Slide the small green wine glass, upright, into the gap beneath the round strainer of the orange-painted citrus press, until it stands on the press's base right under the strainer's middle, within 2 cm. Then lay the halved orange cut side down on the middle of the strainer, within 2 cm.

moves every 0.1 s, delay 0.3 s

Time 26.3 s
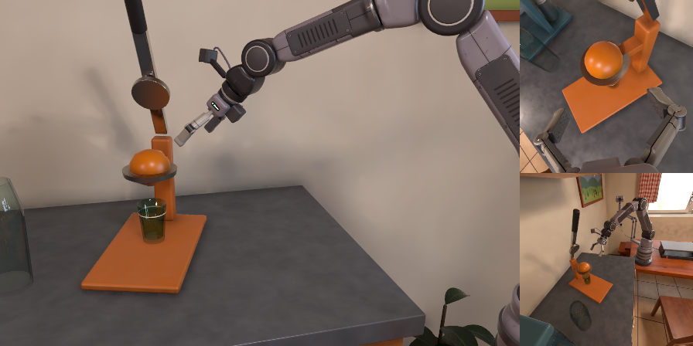C519 R469558466437573525537500593092

hold
hold
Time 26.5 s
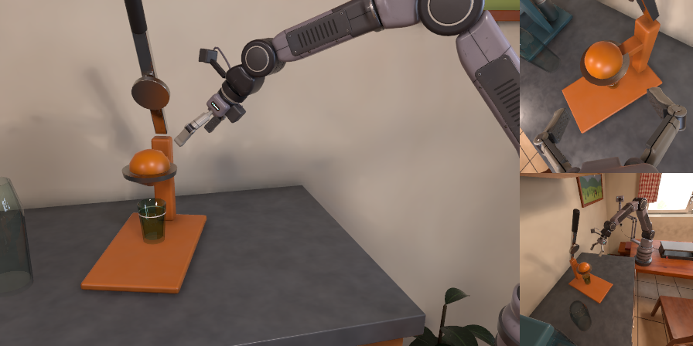C519 R469558466437573525537500593092

hold
hold
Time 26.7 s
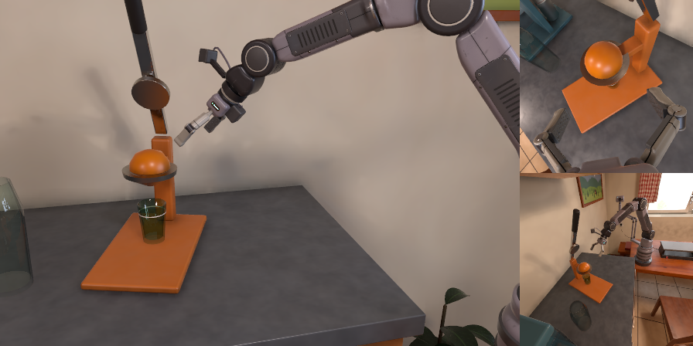C519 R469558466437573525537500593092

done
